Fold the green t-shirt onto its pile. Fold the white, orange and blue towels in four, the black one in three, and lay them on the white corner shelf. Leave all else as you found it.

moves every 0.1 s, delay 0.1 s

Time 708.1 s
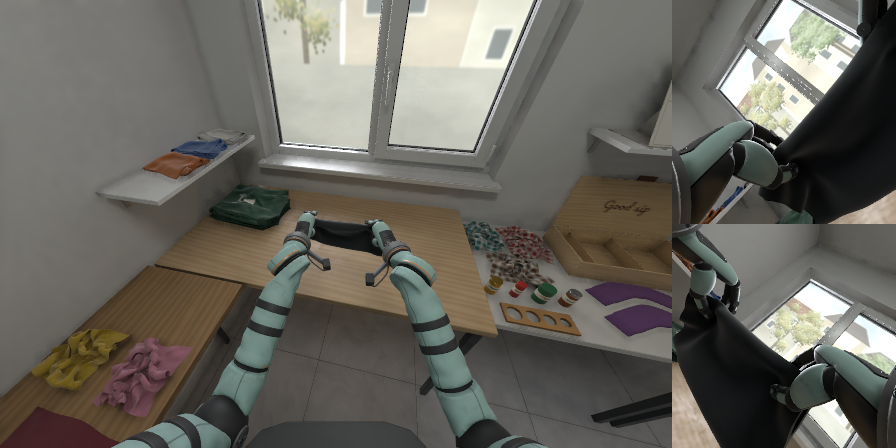C540 R524607367483568571484427566009t516537602i517572608m502546607e559625258 L482607377508568573492573432013t515466603i518427608m503453607e451622266 E500540

Re549484520
Re548479522
Re546473524
Re542467526
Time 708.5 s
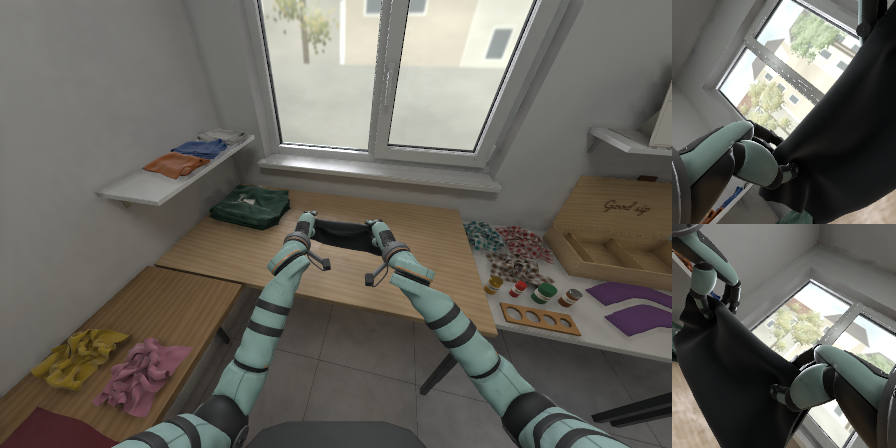C540 R524607367484568572484427566009t516537602i517572608m502546607e579619266 L482607377508568573492573432013t515466603i518427608m503453607e450622266 E500540

R498498498e538463528
Re533458529
Re527455529
Re520453528
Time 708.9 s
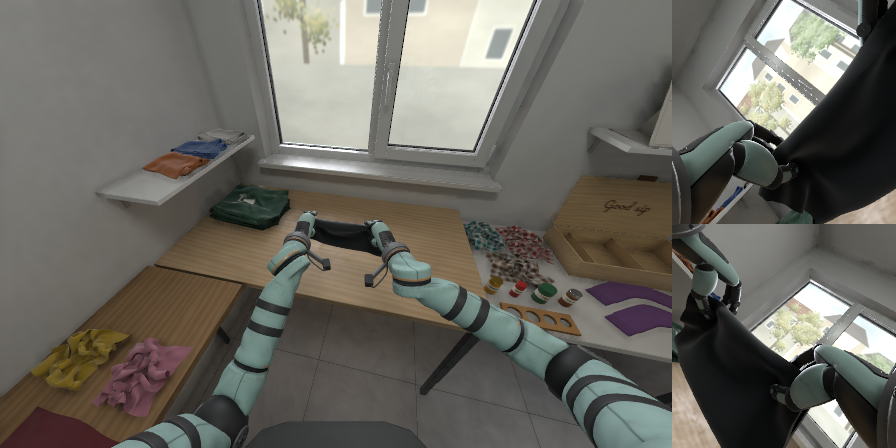C540 R524607367484568572484426566009t516537602i517572608m502546607e596603278 L482607377508568573492573432013t515466603i518427608m503453607e450622266 E500540

R500497499e513458524 L499497499500501500500
R499493498499501500500e504475515 L498494500500502500500
R496489497499503500500e497493508 L497490502500503500500e484497511
R493485496499505500500e492501506 L496485504500505500500e474494518
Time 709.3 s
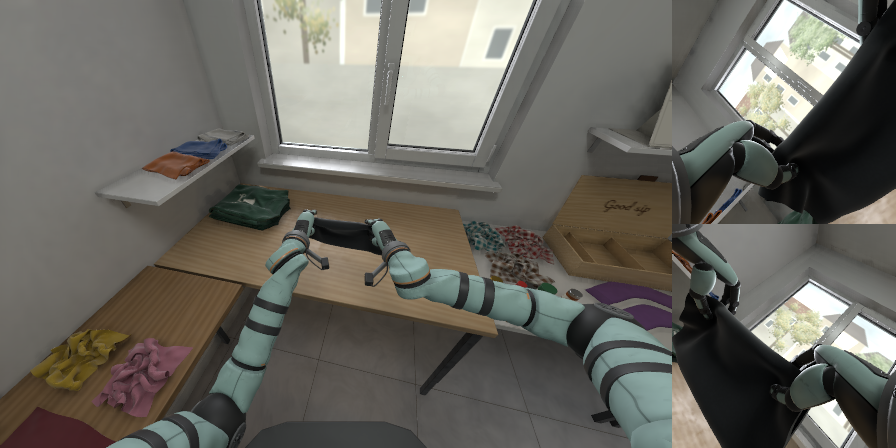C540 R524605366485568572485426566009t516537602i517572608m502546607e601587287 L482605377509568573491573433013t515466603i518427608m503453607e449621267 E500540

R491482495499507500500e488504507 L494482506500506500500e468491522
R490479495500508500500e484506508 L494479507500507499500e465486524
R489477495500508500500e481508508 L494477508500508499500e465483525
R489477495500509500500e478508509 L494476508500509500500
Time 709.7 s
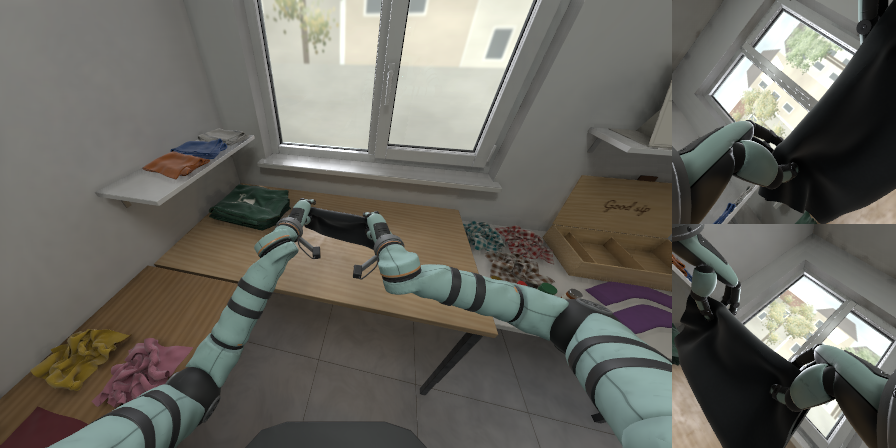C540 R521597365492568573492427568009t516538602i517572608m502546607e597588290 L481598380516568572485573434013t515465603i518427608m503453607e436617276 E500540

R489477494500509500500 L496477508500509500500
R489476494501509500500 L497476508500509499500
R489476494501509500500 L497476508500508499500
R489477494500509500500 L496477508500508500500m501511495
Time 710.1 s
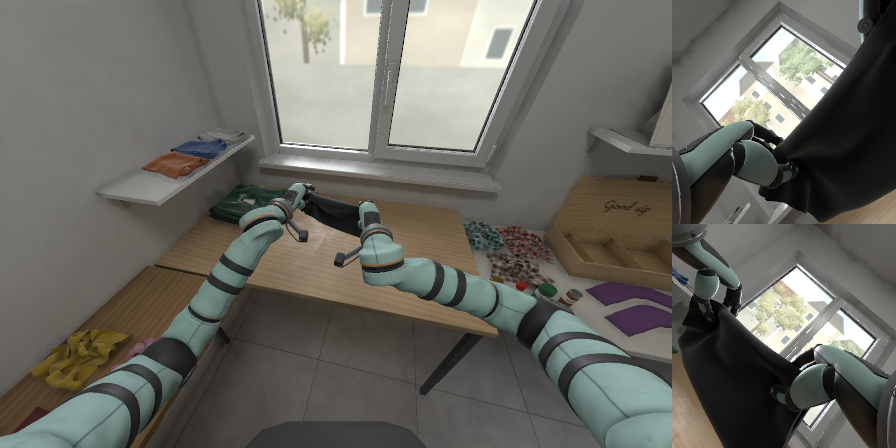C540 R516588363502568573502427568009t516538602i517572608m502546607e587592293 L479588384526568569476573436013t515465603i518427608m503453607e425609285 E500540

R489477495500509500500e469503509 L497477508500509500500
R488476496501509500500 L497477508500509500500
R488477495501509500500 L498476507500508500500t499487494
R489477495500509500500 L499476507500508500500
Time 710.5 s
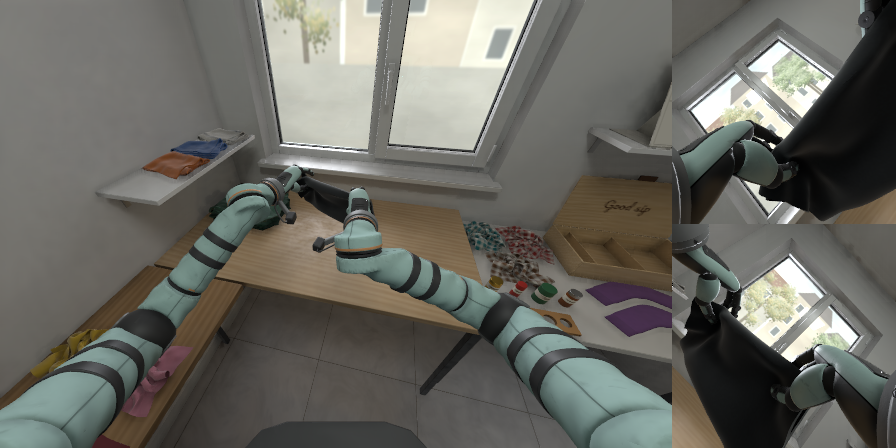C540 R512578361511568572511427567009t516538602i517572608m502547608e573595297 L479578389534568565468573440012t516464603i518427608m502453607e416598293 E500540

R489477495500509500500e466495506 L499476507500509500500
R488477496500509500500e468490508 L499476506500509500500
R489477496501509500500e469490506 L498477506500508500500
R490479496501508500500 L499480505500507500500
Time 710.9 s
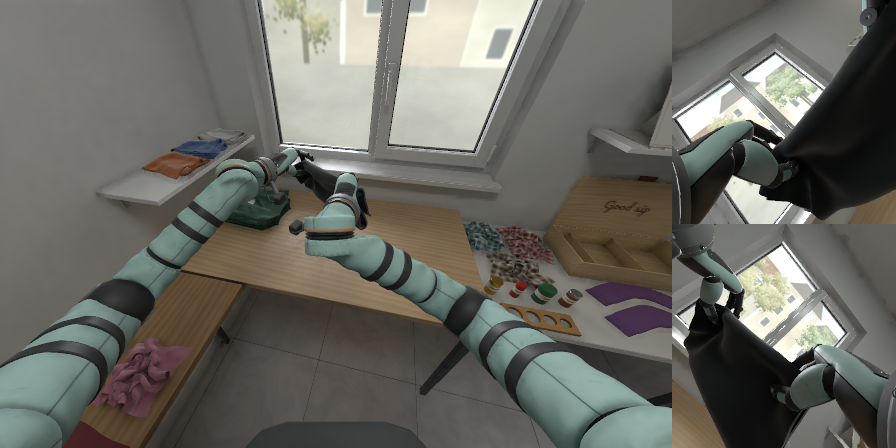C540 R507568360521569570520427566009t516538602i517572608m502547608e558593300 L478568392542568560460573445011t516464603i518427608m502453607e410584299 E500540

R492482497500506500500 L500482503500506499500
R494486498500505500500 L500485502500505500500
R497490498500504500500 L501489501500503500500
R500495498 L502494500
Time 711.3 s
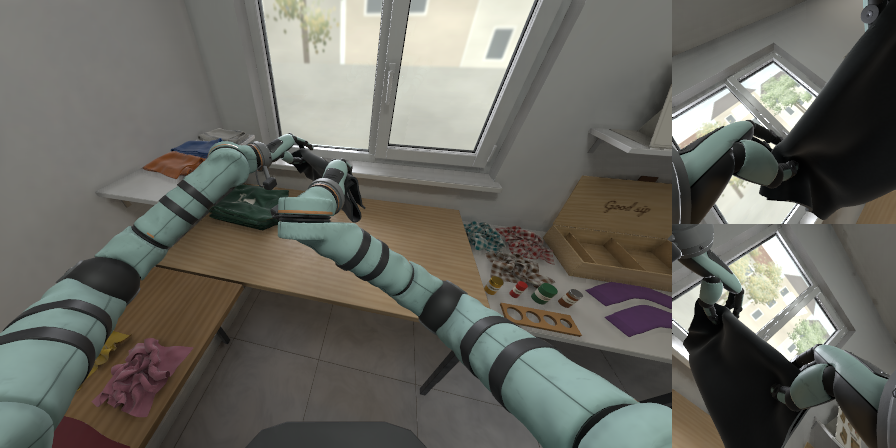C540 R503562359527569567526427564008t516538602i517572608m502547608e546590300 L478562394547568556456573448011t517464603i518427608m502453607e407574302 E500540

R501497498501500500500 L502497498500501500500
L502498498
hold
hold
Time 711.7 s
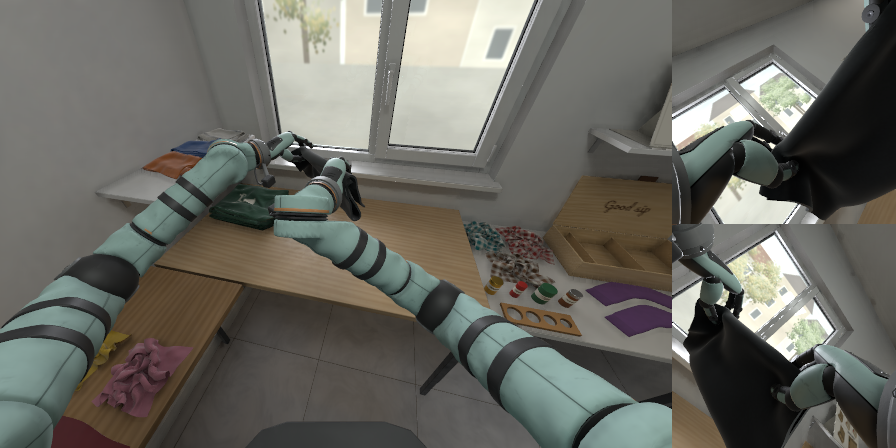C540 R503561359528568567526427563008t516538602i517572608m502547608e545589300 L478561394548568556455573449011t517464603i518427608m502453607e407573302 E500540

hold
hold
R503498498 L502498497
L503498497
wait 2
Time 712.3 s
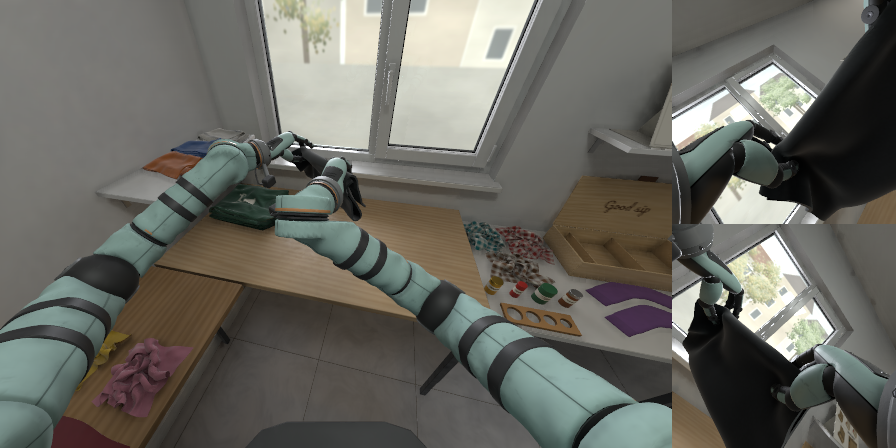C540 R503561359528568568526427563008t516538602i517572608m502547608e545590300 L478561394548568556455573449011t517464603i518427608m502453607e407573302 E500540

hold
B501500501
B506501507
B514503517
B523505528
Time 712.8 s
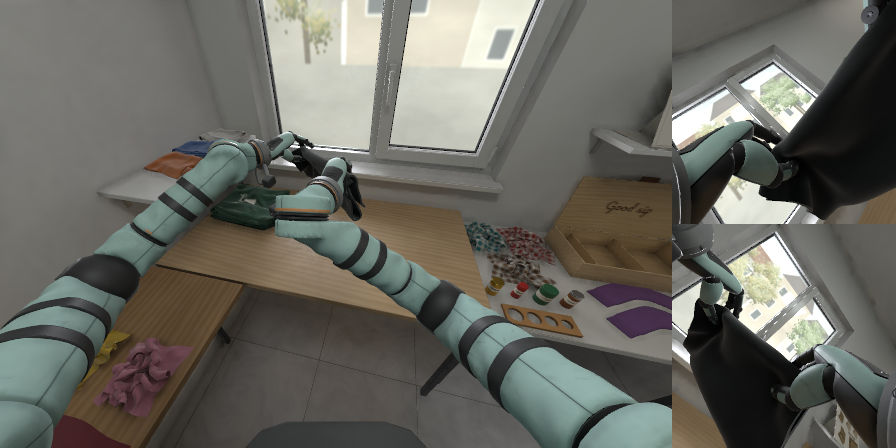C540 R503561359528568568526427563008t516538602i517572608m502547608e545590302 L478561394548568556455574449011t517464603i518427608m502453607e407573303 E500540

B531507538
B539509547
B545511555
B550512561
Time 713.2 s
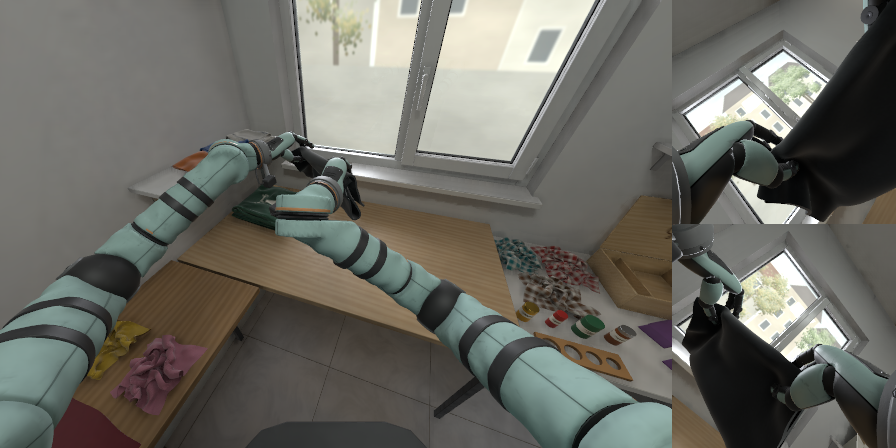C540 R503561360528568568527427563008t516538602i517572608m502547608e544589302 L478561395548568556455573449011t517464603i518427608m502453607e406573304 E500540

B554513566
B557515570
B558515570
B558515571
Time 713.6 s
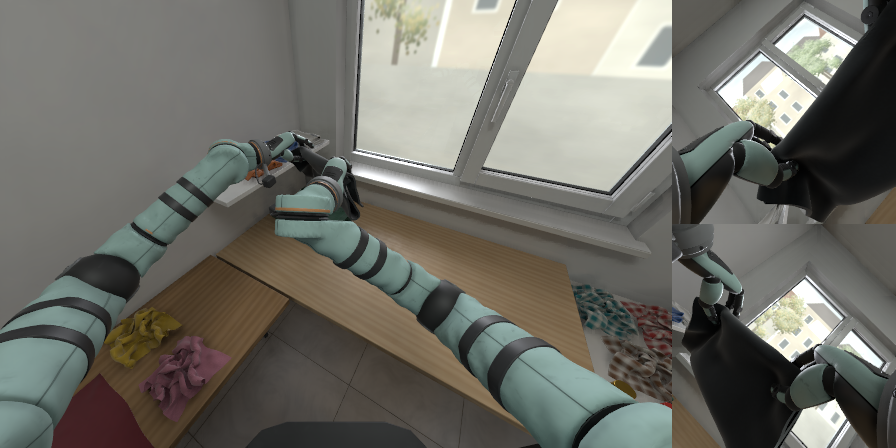C540 R503561359528568567527427563008t517539602i517572608m502546607e544590300 L478561394548568555455573449011t516463602i518427608m502453607e406573302 E500540

B556514569
B553513565
B549512560
B544511553
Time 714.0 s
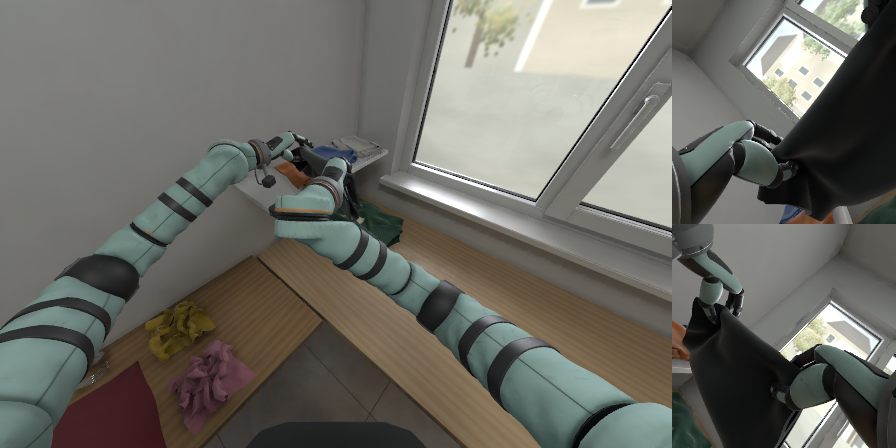C540 R503561359528568567526427563008t517539602i517572608m502546607e545590299 L478561394548568555455573449011t516463602i518427608m502453607e406573301 E500540

B537509545
B529507536
B521505525
B513503515
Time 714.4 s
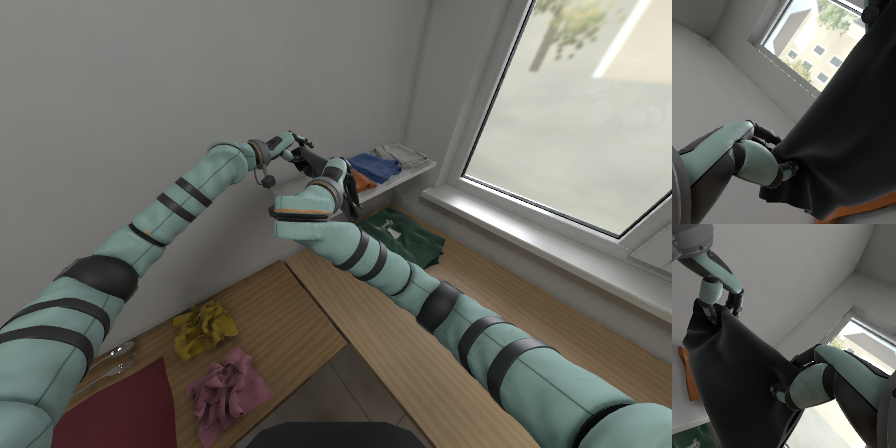C540 R503561358528568567526427563007t517539602i517572608m502545607e545590298 L478562393548568555455573449011t516463602i518427608m502452607e407573300 E500540

hold
hold
hold
hold
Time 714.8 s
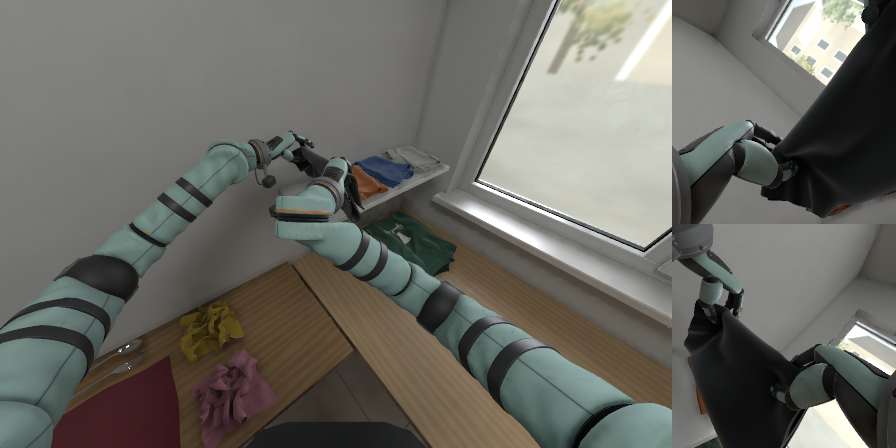C540 R503561358528568567526427563007t517539602i517572608m502545607e546590299 L478561393548568555455573449011t516463602i518427608m502452607e407573301 E500540

hold
hold
hold
hold
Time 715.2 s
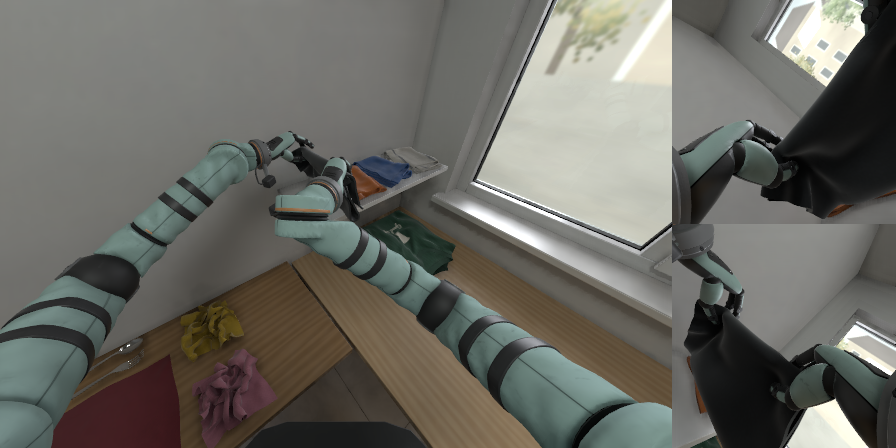C540 R503561359528568567526427563007t517539602i517572608m502545607e545590301 L478561394548568555455573449011t516463602i518427608m502452607e407573302 E500540

hold
hold
hold
hold
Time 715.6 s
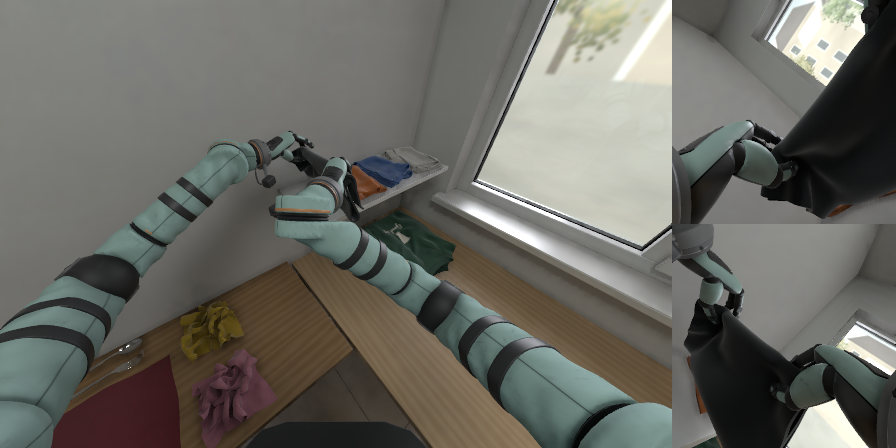C540 R503561359528568568526427563007t517539602i517572608m502545607e545590300 L478561394548568555455573449011t516463602i518427608m502452607e407573302 E500540

R501499500
R501499501 L501499501
R501499503 L500498503
R500498506 L499498505
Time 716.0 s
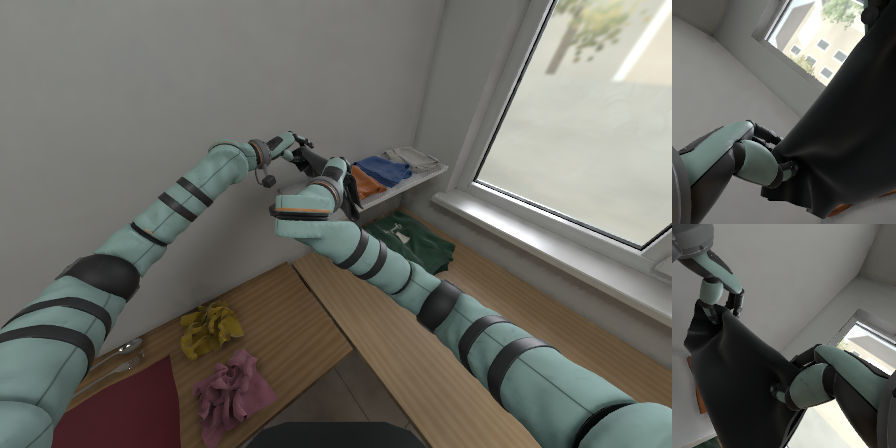C540 R503561359528568567526427563007t517539602i517572608m502545607e545589300 L478561394548568555455573449011t516463602i518427608m502452607e407573302 E500540

R499499509 L499499508
R499500512 L498499511500499500500
R499501515 L497501514
R499502516 L497502516
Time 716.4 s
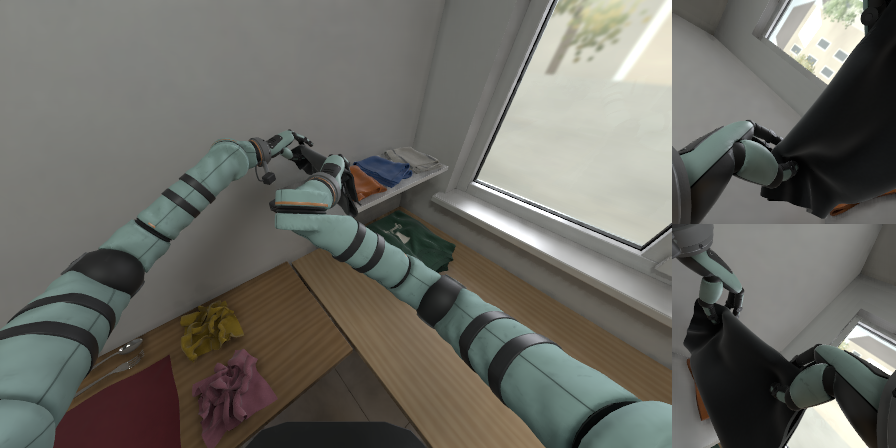C540 R502561364528568567526427563007t517539602i517572608m502545607e545587302 L477561399548568556456573449011t516463602i518427608m502452607e409571304 E500540

R499504516500499500500 L498502516
R499504516 L498504515
R500505515e505489506 L498504514500499500500
R500506514 L499504514
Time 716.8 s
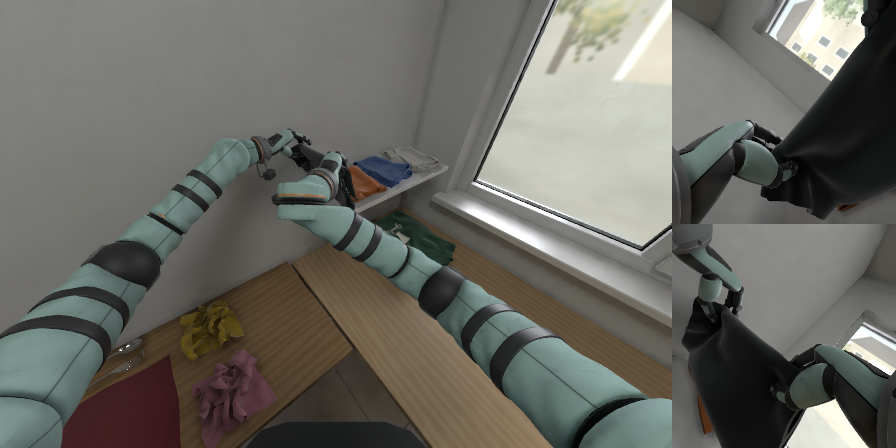C540 R501564372528568567526427563007t517539602i517572608m502545607e546583304 L475564406548568555456573448011t516463602i518427608m502452607e415570306 E500540

R501506514 L500506514500499501500
R501507514 L501507514
R501508514 L501509513
R501511511 L501511510
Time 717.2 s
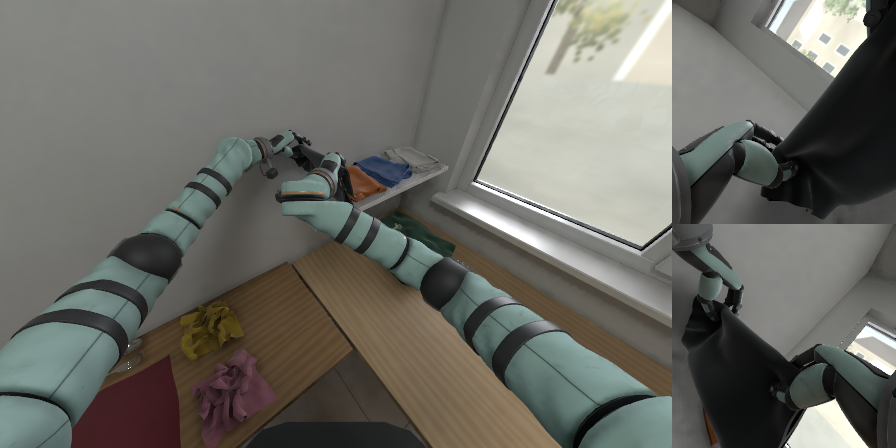C540 R501567379528568567526427563007t517539602i517572608m502545607e547580306 L475567414547568555456573448011t516463602i518427608m502452607e424569309 E500540

R500514505501499500500 L501513505501499500500
R497513499502499500500 L498512499502499499500
R493511494502500500500 L492510493
R489510490502500499500 L488510489502499498500
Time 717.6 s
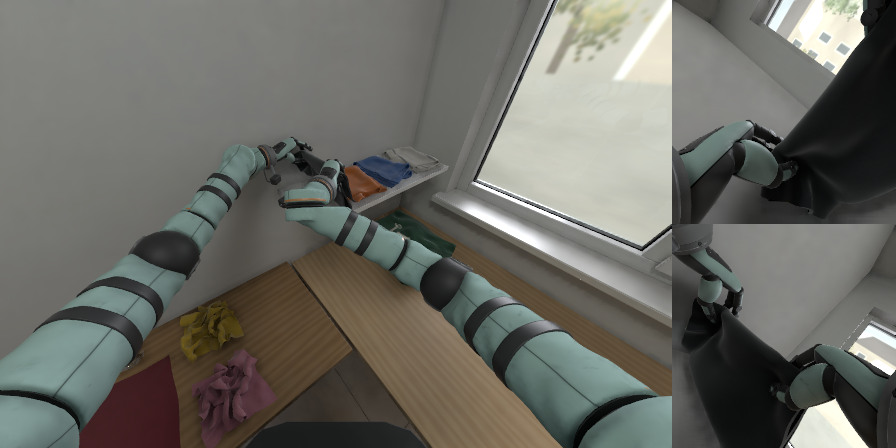C540 R500574383528567569525426562007t517539602i517572608m502545607e547581305 L474573417548567557456574449011t516463602i518427608m502452607e429569310 E500540

R487510489503500499500 L487510488503500498500i500501500
R489511490504500499500e495504497 L489510489503500498500
R490512490504500499500 L490512490503500497500
R492513491504500498500 L491513491504500497500
